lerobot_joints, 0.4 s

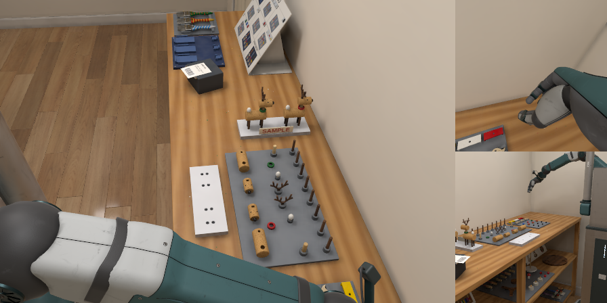R joints -82 46 69 22 39, 140 755 1072, -35 27 -90, 63 78 -1, 8, tips 15 30 124, 15 63 125, 6 44 74. Torso joints 673. Base. Camera 309 455 1707, -71 5 -71, 5 100 2
{"j1.pos": -81.6, "j2.pos": 45.8, "j3.pos": 68.6, "j4.pos": 21.6, "j5.pos": 39.3, "grip.pos": 9, "thumb_x.pos": 15.3, "thumb_y.pos": 30.1, "thumb_z.pos": 124.4, "index_x.pos": 15.3, "index_y.pos": 63.2, "index_z.pos": 125.3, "middle_x.pos": 6.3, "middle_y.pos": 43.6, "middle_z.pos": 74.4, "t1.pos": 672.9, "forward.pos": 0.0, "left.pos": 0.0, "turn_left.pos": 0.0}

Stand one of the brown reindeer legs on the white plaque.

{"j1.pos": -81.6, "j2.pos": 45.8, "j3.pos": 68.6, "j4.pos": 21.6, "j5.pos": 39.3, "grip.pos": 9, "thumb_x.pos": 15.4, "thumb_y.pos": 29.9, "thumb_z.pos": 124.4, "index_x.pos": 15.8, "index_y.pos": 63.4, "index_z.pos": 125.7, "middle_x.pos": 6.5, "middle_y.pos": 43.5, "middle_z.pos": 74.7, "t1.pos": 672.9, "forward.pos": -42.1, "left.pos": -0.4, "turn_left.pos": 0.6}
